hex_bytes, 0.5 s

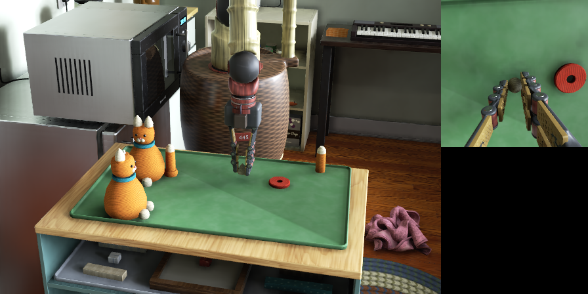R 62 757 1531, 0 100 0, 98 0 -21, 21. Camera 1628, 0 42 91, 100 0 0

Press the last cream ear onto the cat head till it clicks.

4FE46C4FA80780B7E0EAD
